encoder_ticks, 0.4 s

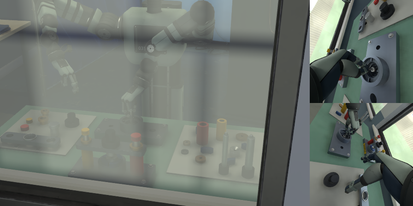R joints 155 59 23 117 32 -23 -84, 449 -253 173, 0 0 -100, 59 80 0, 81, tips 13 -11 103, 20 89 104, 5 90 105, -8 34 55. L joints 122 11 52 120 36 23 -31, 450 -5 83, 9 9 -99, -76 65 -1, 0, tips 13 -32 104, 19 -38 104, 5 -46 106, -8 -35 50. Torso joints 738. Base. Camera 1944 450 844, -88 -21 -42, -23 97 -1
3807,2725,2312,3383,2413,1787,1088,81,13,-11,103,20,89,104,5,90,105,-8,34,55,3439,2171,2634,3409,2460,2307,1699,0,13,-32,104,19,-38,104,5,-46,106,-8,-35,50,738,0,0,2048

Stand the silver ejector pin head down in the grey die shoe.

3809,2725,2312,3383,2414,1786,1088,81,13,-10,103,20,89,104,5,90,105,-8,34,55,3395,2164,2623,3396,2451,2345,1680,0,12,-38,102,20,-41,105,5,-41,103,-8,-35,50,737,0,0,2048
